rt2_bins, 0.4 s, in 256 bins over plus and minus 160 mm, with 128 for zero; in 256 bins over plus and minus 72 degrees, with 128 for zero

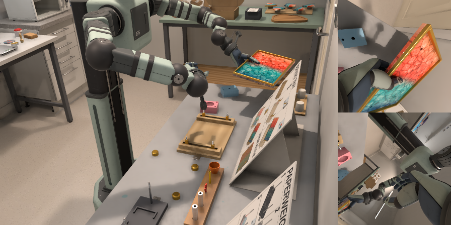R 439 -157 243, 26 95 -14, -96 26 1, 34, tips 13 16 104, 17 63 106, 3 62 105, -10 63 102. L 594 136 172, 97 -24 -1, 0 -5 100, 2, tips 14 -34 104, 21 -49 105, 3 -49 105, -10 -49 102. Base. Camera 778 -1192 700, -36 79 -49, 92 38 -7

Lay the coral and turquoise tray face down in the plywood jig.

0 128 133 128 128 128 128 147 128 128 128 128 128 128 128 128 128 128 128 128 82 116 140 138 112 89 255 128 128 128 128 129 128 128 128 128 128 128 128 128 128 128
